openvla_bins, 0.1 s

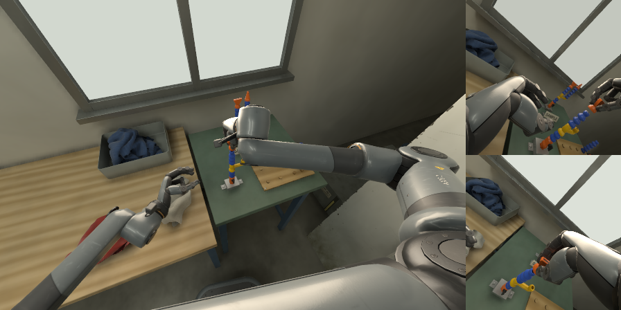R -3 -38 627, 1 57 82, -34 -77 54, 5, tips 17 37 123, 25 58 124, 6 59 124, -14 42 56. L -143 78 641, 85 -27 45, 51 67 -55, 33, tips 17 -22 124, 26 -72 125, 6 -72 125, -13 -40 67. Base. Head -10 51. Camera 1542, 0 -63 -78

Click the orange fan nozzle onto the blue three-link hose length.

128 129 129 127 129 127 0 128 128 128 128 128 128 128 128 128 128 128 128 128 128 128 128 128 128 89 128 128 128 128 128 128 128 128 128 128 128 128 128 128 128 128 128
